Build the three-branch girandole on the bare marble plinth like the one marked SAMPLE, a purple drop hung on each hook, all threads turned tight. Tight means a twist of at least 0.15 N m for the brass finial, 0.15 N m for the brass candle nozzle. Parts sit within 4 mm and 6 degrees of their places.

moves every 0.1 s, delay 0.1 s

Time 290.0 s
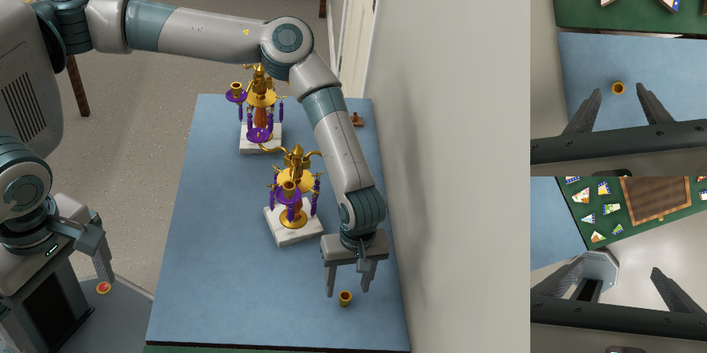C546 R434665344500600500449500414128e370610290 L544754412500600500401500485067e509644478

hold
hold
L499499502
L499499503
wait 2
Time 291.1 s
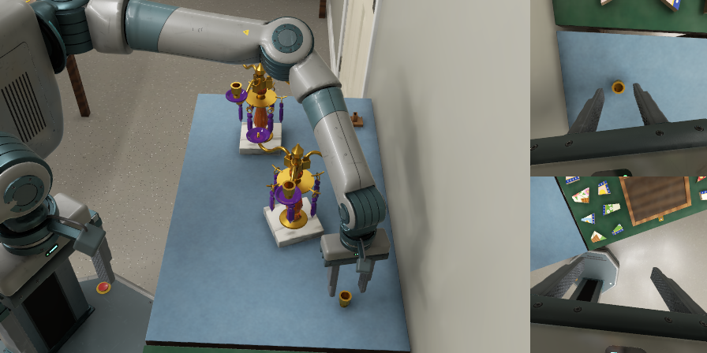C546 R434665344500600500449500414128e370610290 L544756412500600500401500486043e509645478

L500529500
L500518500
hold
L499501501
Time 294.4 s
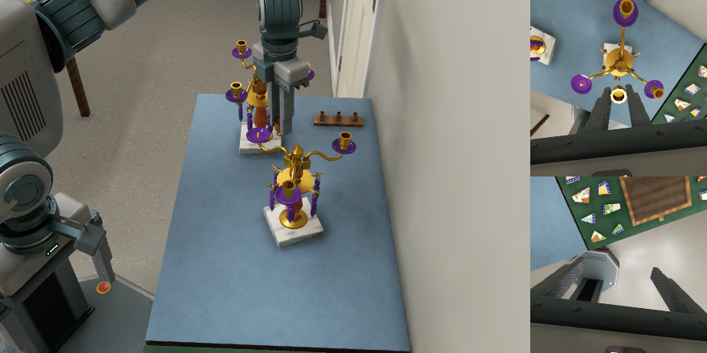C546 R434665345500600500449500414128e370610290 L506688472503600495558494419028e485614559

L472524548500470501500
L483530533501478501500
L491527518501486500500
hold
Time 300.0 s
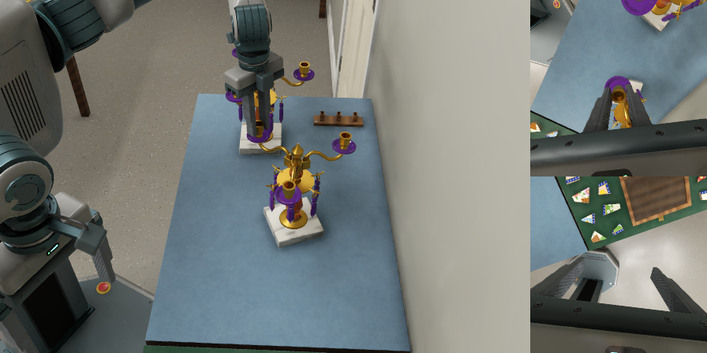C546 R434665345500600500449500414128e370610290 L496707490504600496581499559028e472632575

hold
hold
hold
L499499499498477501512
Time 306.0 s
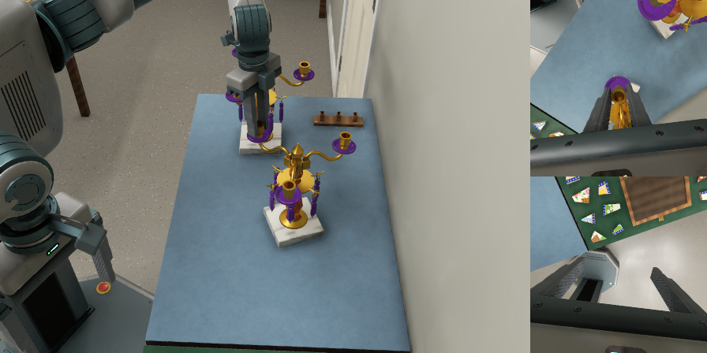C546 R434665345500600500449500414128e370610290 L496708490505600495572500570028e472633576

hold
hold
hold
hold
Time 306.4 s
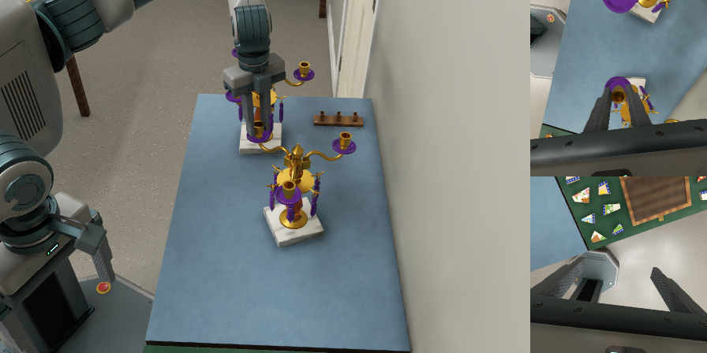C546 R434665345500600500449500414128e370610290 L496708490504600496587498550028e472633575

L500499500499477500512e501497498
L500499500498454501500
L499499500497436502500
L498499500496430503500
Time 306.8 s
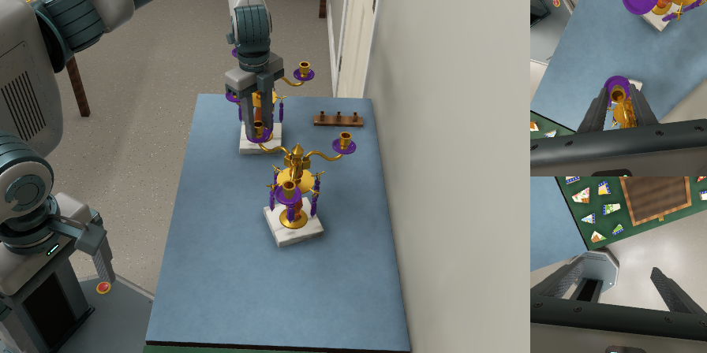C546 R434665345500600500449500414128e370610290 L496708490505600496569500573040e472633575

L498499500496429503500e501498498
L498499500496428503500
L499499500496428503500
L499499500497428503500
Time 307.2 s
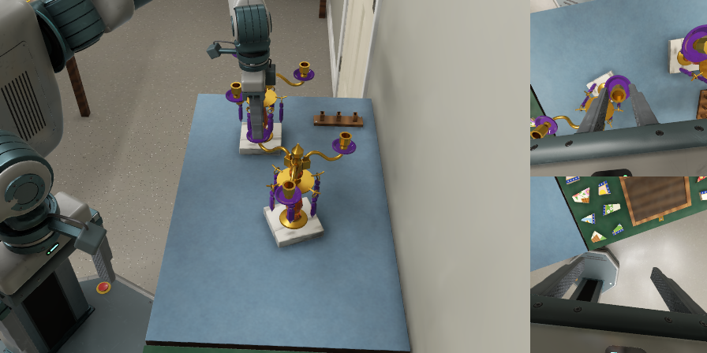C546 R434665345500600500449500414128e370610290 L496708490505600496495505600040e472633575

L499499500497428503500
L499499500497428503500
L499499500496428503500e501497497
L498499500496428503500
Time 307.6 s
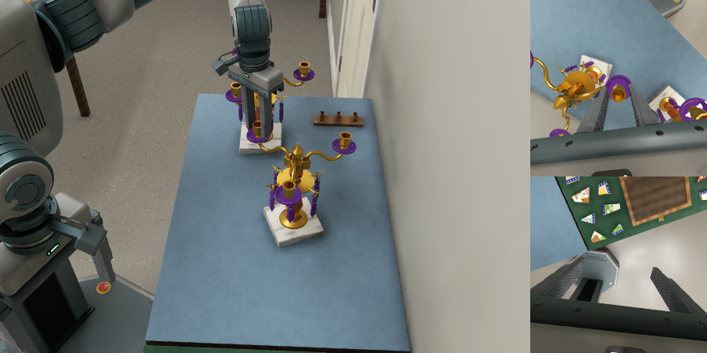C546 R434665345500600500449500414128e370610290 L496708490505600496423506564040e472633575

L499499500496428503500
L498499500497427503500
L499499500497427503500
L499499500497428503500
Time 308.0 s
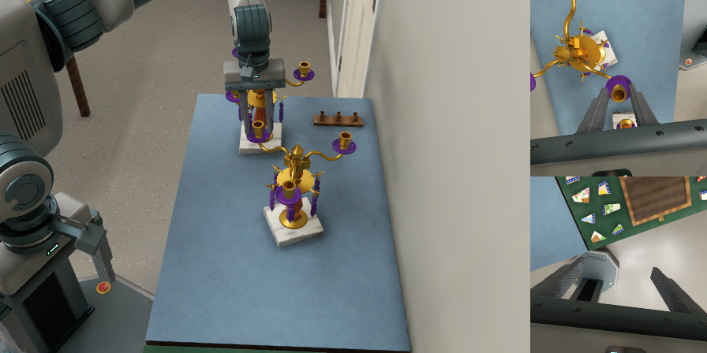C546 R434665345500600500449500414128e370610290 L496708490505600496401504487040e472633575

L499499500496428503500
L499499500496428503500e501498498
L498499500496428503500
L499499499496428503500
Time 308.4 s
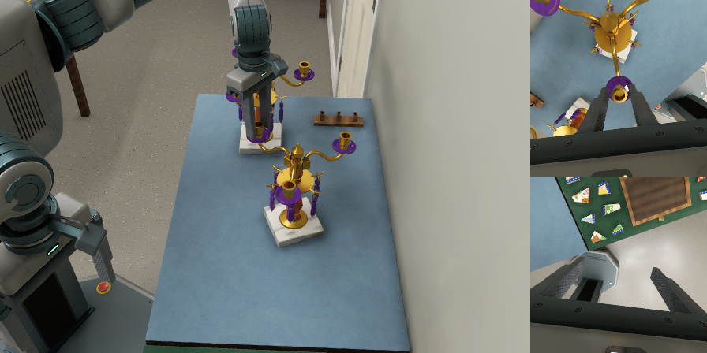C546 R434665345500600500449500414128e370610290 L496708490505600496442499418040e472633575

L498499499496428503500
L499499500496428503500
L499499500496428503500
Re501501501 L499499500496428503500e502497498
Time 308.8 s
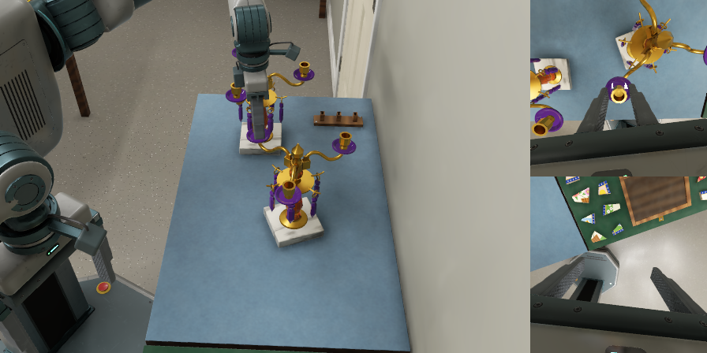C546 R434665345500600500449500414128e370610290 L496708490505600496520495402040e472633575

L499499500497429503500
L499498500497446502500
L498498500498468502500
L498499500499487501500
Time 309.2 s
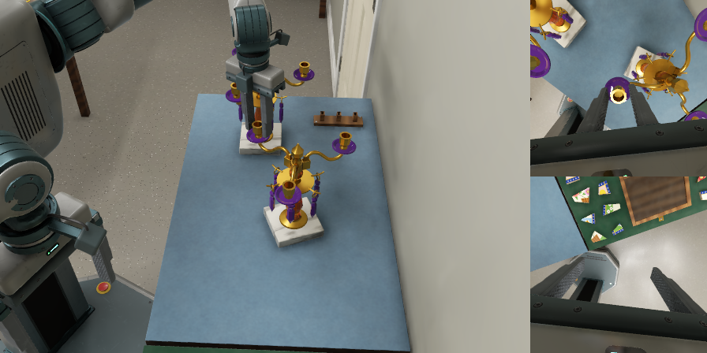C546 R434665345500600500449500414128e370610290 L496708490505600496580493441040e472633575

hold
hold
hold
L499499500501523499483
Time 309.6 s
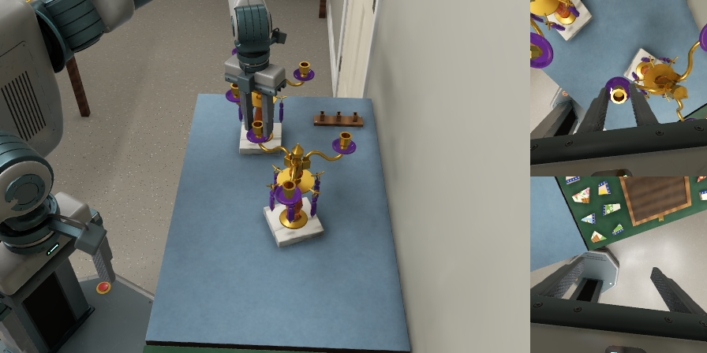C546 R434665345500600500449500414128e370610290 L496708490505600496584494446040e472633575

L499499500502546498500
L499499500503564497500
L498499500504570496500
L498499500504572496494e502498497
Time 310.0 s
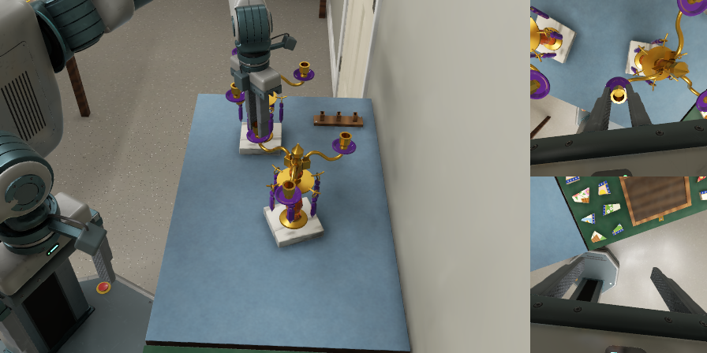C546 R434665345500600500449500414128e370610290 L496708490504600495549494413028e472633575

L498499500504572496500
L498499500504572497500
L498498500504572497500
L498498501504572497500e501496498
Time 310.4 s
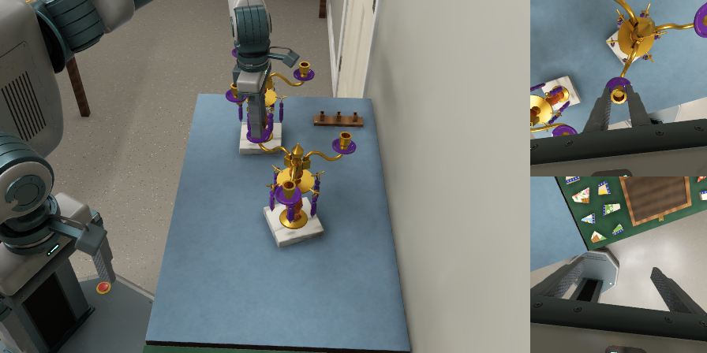C546 R434665344500600500449500414128e370610290 L496708490505600496469497405028e472633575

L498499501504572497500
L498499501504572497500
L498499501504573497500
L498498501504573497500
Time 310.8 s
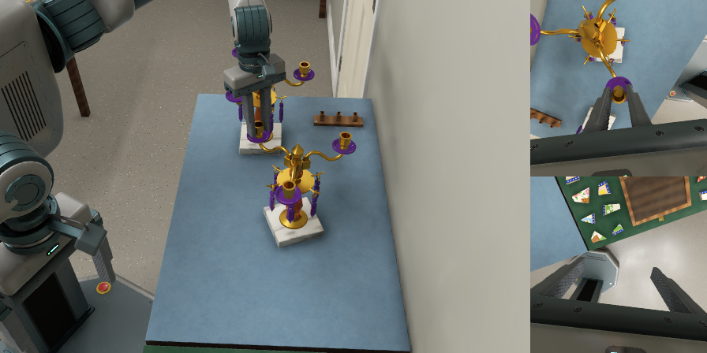C546 R434665345500600500449500414128e370610290 L496708490505600496409502458028e472632575

L498498501504572497500
L498499500504572497500
L498499500503572496500e500497498
L498499500503572496500
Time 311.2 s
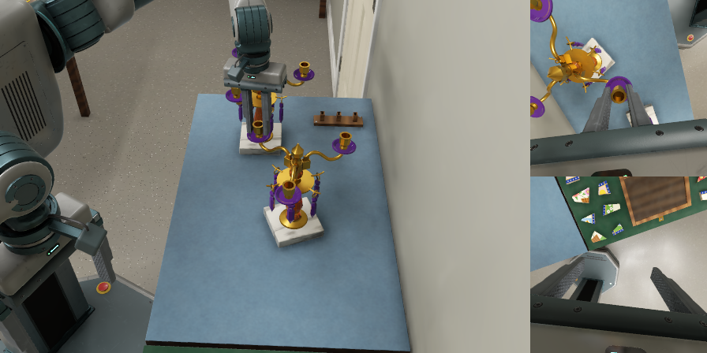C546 R434665345500600500449500414128e370610290 L496708490504600496408506538028e472633575

L499499500503572497500
L499498500504572497500
L499498500504572497500
L499499500503572496500
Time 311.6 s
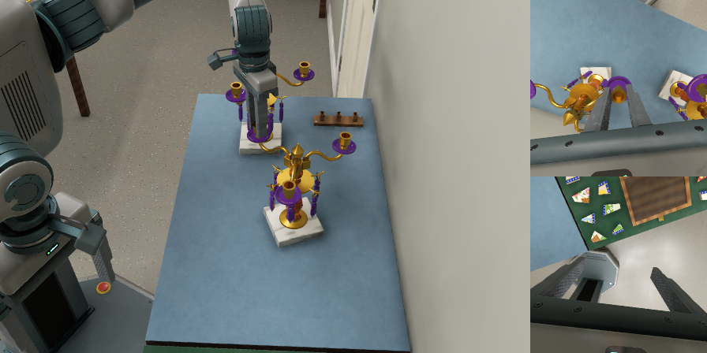C546 R434665345500600500449500414128e370610290 L496708490504600496465505594028e473632575

L499499500503573496500
L499499500503573497500e500497499
L499499500503573497500
L499499500503571497500
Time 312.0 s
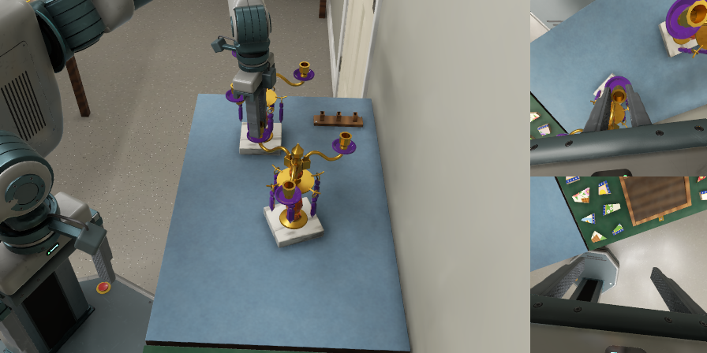C546 R434665345500600500449500414128e370610290 L496708490505600496545502589028e472633575

L499499499503553497500
L499499499502531498500
hold
L500499500500504500500
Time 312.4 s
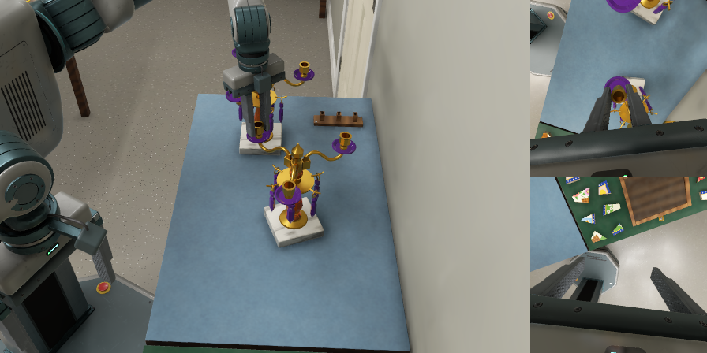C546 R434665345500600500449500414128e370610290 L496708490505600496586498551028e472632575

hold
hold
hold
L499499499499476501512
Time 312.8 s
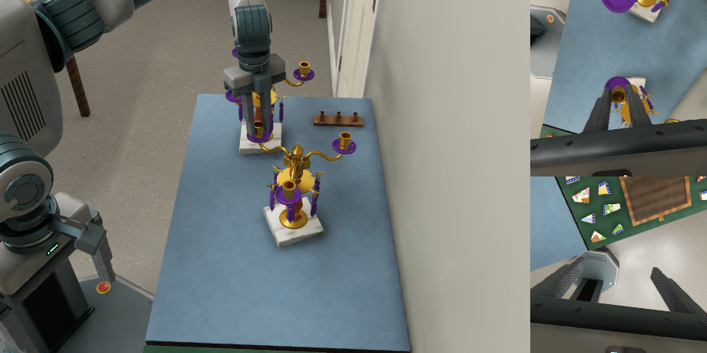C546 R434665345500600500449500414128e370610290 L496708490504600496587498549028e472632575

L499499499498453502500
L498499500497434502500
L498499500496428502500
L498499500496427503500e500499499
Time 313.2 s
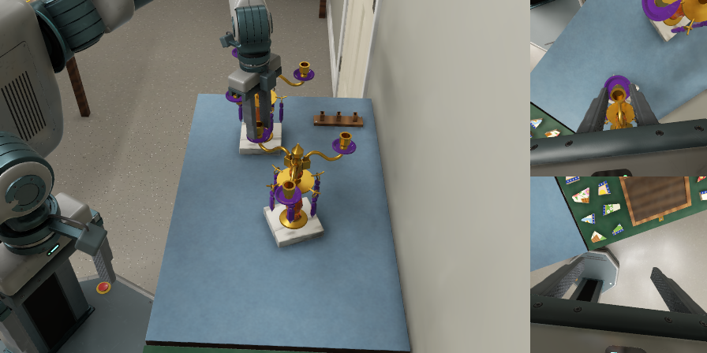C546 R434665344500600500449500414128e370610290 L496708490505600496552501585040e473633575

L499499500496426503500
L499499500496426503500
L499499500497426503500
L499499500497426503500e502497498
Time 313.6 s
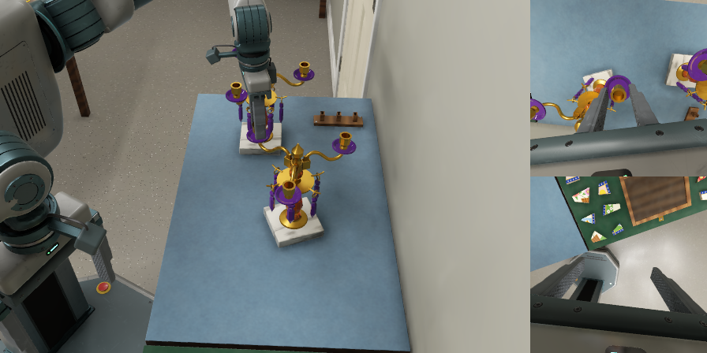C546 R434665345500600500449500414128e370610290 L496708490505600495471506596040e472633575

L499499500497426503500
L499499500496426503500
L498499500496426503500
L498499500496426503500
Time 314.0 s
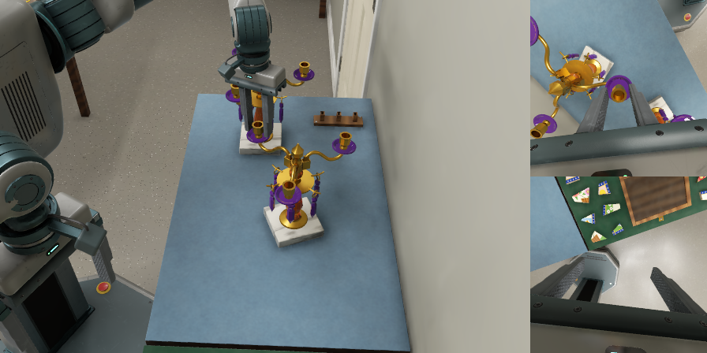C546 R434665345500600500449500414128e370610290 L496708490505600496409506542040e472633575

L498499500496426503500e501497498
L499499500496426503500
L499499500496426503500
L499499500496426504500
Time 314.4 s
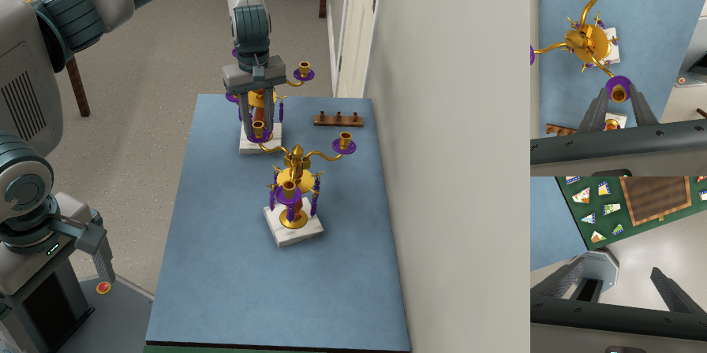C546 R434665345500600500449500414128e370610290 L496708490505600496408503460040e472633575

L499499500496426504500
L499499500496426504500
L499499500497427503500
L498499500497427503500e502498498
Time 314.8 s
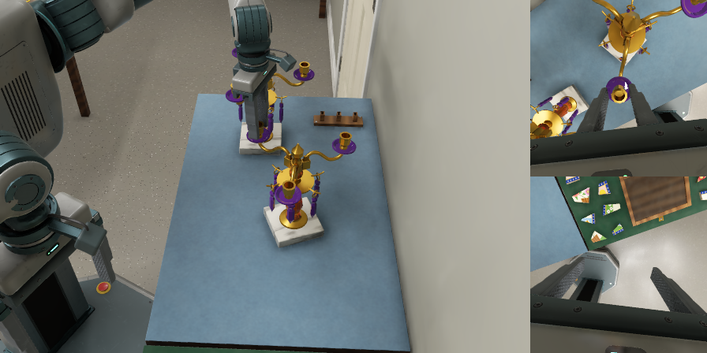C546 R434665345500600500449500414128e370610290 L496708490505600495469497405040e472633575

L498499499497426503500
L499498499496426503500
L499499500496430503500
L499499500497450502500
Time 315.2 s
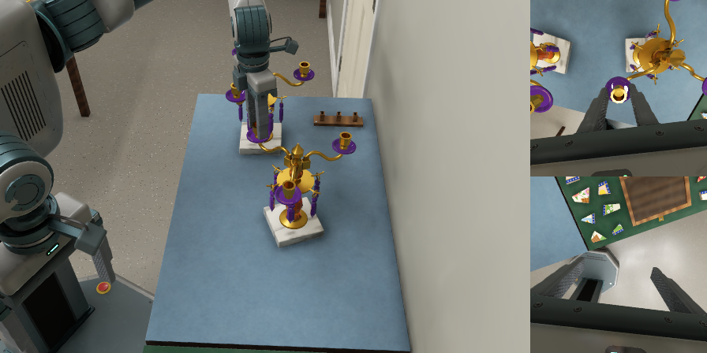C546 R434665345500600500449500414128e370610290 L496708490505600496550494413040e473633575

L499499500498472501500
hold
L498499500500497500500
hold
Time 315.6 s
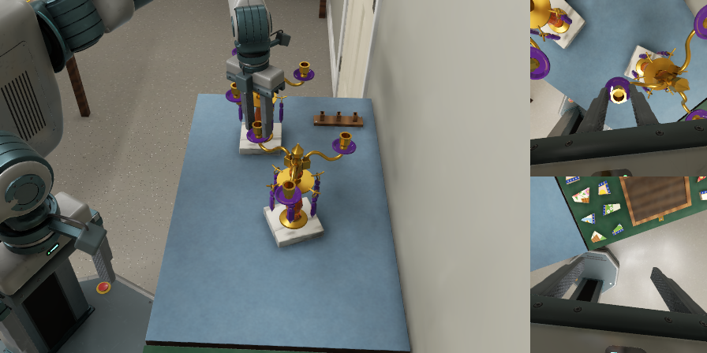C546 R434665345500600500449500414128e370610290 L496708490505600495576493435040e472633575

hold
hold
hold
L499499500501524499479e501495497
L499499500502548498500
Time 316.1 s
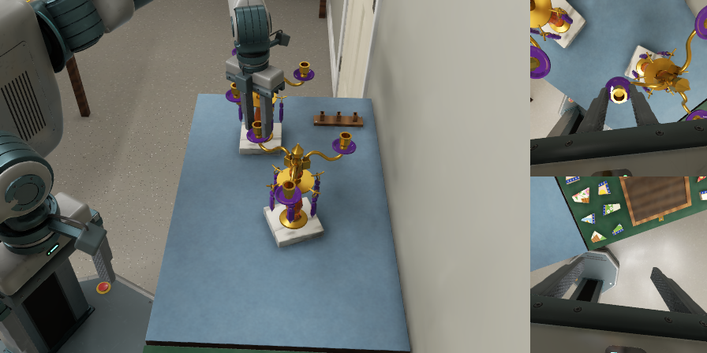C546 R434665345500600500449500414128e370610290 L496708490505600496576494435040e472633575

L499498499503566497500
L499498500504572497500
L498499500504574496500
L498499500504575496500
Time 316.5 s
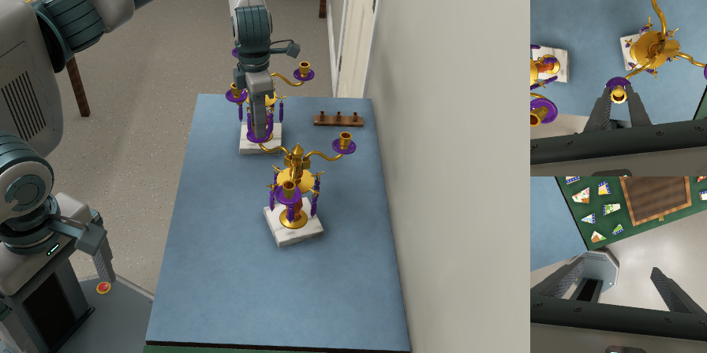C546 R434665345500600500449500414128e370610290 L496708490504600496515495401027e472633575

L498499500504576496500
L499498500504575497500e502497498
L499498500504575497500
L499498500504575497500
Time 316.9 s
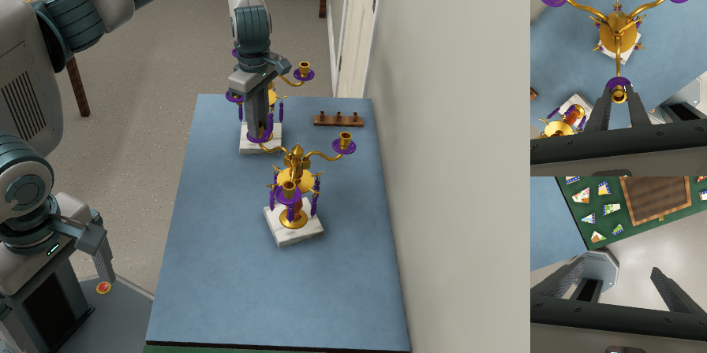C546 R434665345500600500449500414128e370610290 L496708490505600496435500424027e472633575

L498499500504575496500
L498499500504575496500
Re501502500 L498499500503575496500e501497499
L499498501504575497500
